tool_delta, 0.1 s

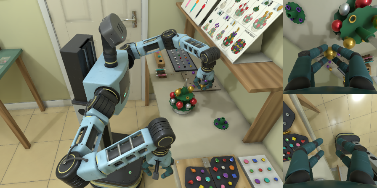R 56 664 338, 0 100 0, -98 0 19, 32, tips 19 -24 131, 19 24 131, -19 23 131, -19 -24 131. L 337 643 814, 10 97 22, -91 0 43, 8, tips 19 12 128, 19 -12 130, -19 -12 129, -19 13 130. Base. Camera 1601, 0 65 76, 100 0 0

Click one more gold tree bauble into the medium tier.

R500500500500500500499t500501500i500500500m500500500r500500500 L553520469490515445492t499495499i500513494m500511496r500485493 B500500500
